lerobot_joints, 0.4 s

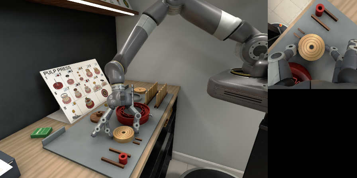R joints -28 53 22 95 1 52 -44, 350 472 36, -44 24 -87, 47 88 0, 86, tips 0 -59 176, 30 119 162, 0 51 178, -30 119 161. Torso joints 797. Base. Camera -89 778 429, 71 -61 -35, -65 -76 -2
{"j1.pos": -28.0, "j2.pos": 53.2, "j3.pos": 22.4, "j4.pos": 95.0, "j5.pos": 1.2, "j6.pos": 52.4, "j7.pos": -44.1, "grip.pos": 57, "thumb_x.pos": 0.0, "thumb_y.pos": -59.0, "thumb_z.pos": 175.9, "index_x.pos": 30.3, "index_y.pos": 118.5, "index_z.pos": 162.5, "middle_x.pos": 0.0, "middle_y.pos": 50.8, "middle_z.pos": 178.0, "ring_x.pos": -30.3, "ring_y.pos": 119.5, "ring_z.pos": 161.2, "t1.pos": 796.9, "forward.pos": 0.0, "left.pos": 0.0, "turn_left.pos": 0.0}

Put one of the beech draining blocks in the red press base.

{"j1.pos": -28.1, "j2.pos": 46.6, "j3.pos": 22.1, "j4.pos": 96.4, "j5.pos": 1.3, "j6.pos": 57.8, "j7.pos": -44.6, "grip.pos": 47, "thumb_x.pos": 0.0, "thumb_y.pos": -47.9, "thumb_z.pos": 175.9, "index_x.pos": 30.3, "index_y.pos": 107.6, "index_z.pos": 170.1, "middle_x.pos": 0.0, "middle_y.pos": 37.1, "middle_z.pos": 177.0, "ring_x.pos": -30.3, "ring_y.pos": 106.9, "ring_z.pos": 169.6, "t1.pos": 797.5, "forward.pos": -0.1, "left.pos": 0.0, "turn_left.pos": 0.0}
